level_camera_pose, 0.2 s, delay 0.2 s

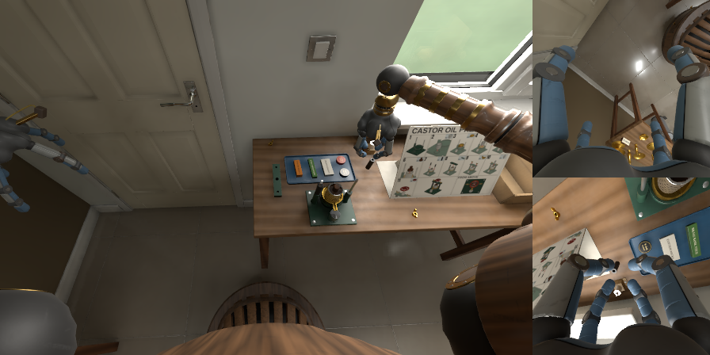R 395 679 554, 15 99 -8, -41 13 90, 42, tips 0 -31 179, 31 0 179, 0 31 179, -31 0 179. L -631 540 363, 0 100 0, 100 0 5, 195, tips 0 110 179, 110 0 179, 0 -110 179, -110 0 179. Base. Camera 855, 0 84 54, 100 0 0
R599670388515599492459513590042t500500500i500500500m500500500r500500500 L342635341500600500600500505195t500500500i500500500m500500500r500500500 B500500500

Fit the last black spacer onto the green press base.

R613677398518598491469514594042i501500500
